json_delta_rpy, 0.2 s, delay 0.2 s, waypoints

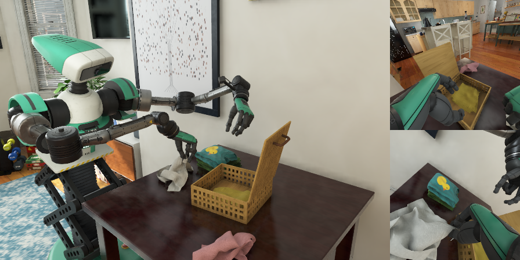R 485 211 856, 5 3 -100, 30 95 5, 0, tips 15 37 126, 24 49 125, 5 51 127, -10 43 56, -22 42 51. L 621 328 971, -15 -48 -86, -90 43 -9, 45, tips 15 -17 124, 24 -77 126, 6 -77 125, -10 -41 66, -22 -39 60. Camera 1264 -603 1352, -63 71 -32, 75 66 -3

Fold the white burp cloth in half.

{"right": {"position": {"x": -6.0, "y": -24.3, "z": 50.4}, "rotation": {"roll": -0.1, "pitch": -2.1, "yaw": -9.3}, "grip": 0.01, "thumb": {"thumb_x": 2.2, "thumb_y": 24.3, "thumb_z": -8.8}, "index": {"index_x": -2.3, "index_y": -8.9, "index_z": -3.7}, "middle": {"middle_x": 0.3, "middle_y": -11.9, "middle_z": -6.2}, "ring": {"ring_x": 0.3, "ring_y": -0.3, "ring_z": 0.1}, "little": {"little_x": 0.4, "little_y": 0.0, "little_z": -0.1}}, "left": {"position": {"x": 0.7, "y": -0.3, "z": -0.6}, "rotation": {"roll": 0.7, "pitch": -0.5, "yaw": 0.1}, "thumb": {"thumb_x": 0.2, "thumb_y": -0.6, "thumb_z": 0.0}, "index": {"index_x": 0.0, "index_y": -0.1, "index_z": 0.0}, "middle": {"middle_x": -0.1, "middle_y": 0.3, "middle_z": -0.1}, "ring": {"ring_x": 0.0, "ring_y": 0.0, "ring_z": -0.2}, "little": {"little_x": 0.4, "little_y": 0.0, "little_z": -0.7}}}
